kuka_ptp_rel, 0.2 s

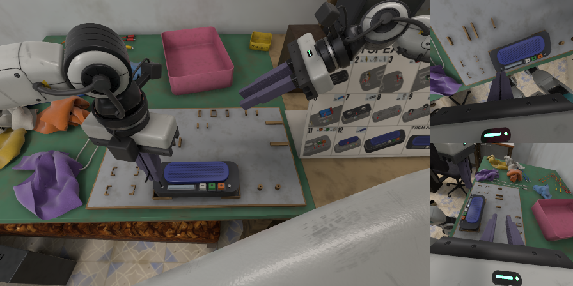R joints 72 83 -76 115 -57 48 -52, 454 -221 186, 31 71 -63, 93 -38 3, 26. L joints 92 18 -92 108 -88 88 58, 373 21 123, 0 0 -100, -51 -86 0, 2. Torso joints 374. Base. Head -21 54. Camera 138 -26 513, 55 -21 -81, -35 -94 0

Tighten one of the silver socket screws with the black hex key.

R: PTP_REL {A1 -0.15, A2 -0.02, A3 -0.10, A4 -0.03, A5 -0.01, A6 -0.17, A7 -0.17}
L: PTP_REL {A1 0.13, A2 -0.08, A3 -0.39, A4 -0.06, A5 0.06, A6 -0.46, A7 23.44}
L: GRIP(0.0)
SET_torso({t1 1.4})
